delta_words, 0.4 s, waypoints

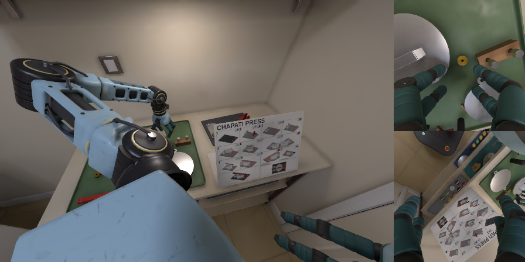R 197 280 2, -19 92 34, -82 -34 46, 112, tips 19 -66 131, 19 66 131, -19 66 131, -19 -66 131. L -171 509 485, -1 100 0, 98 1 -20, 39, tips 19 28 131, 19 -28 131, -19 -28 131, -19 28 131. Base. Head 60 46. Camera 1437, 0 72 70, 100 0 0

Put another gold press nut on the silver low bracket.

R right 0t500500500i500500500m500500500r500500500 L left 4 down 5 away 3 cw 37 open 1t500500500i500500500m500500500r500500500 B500500500
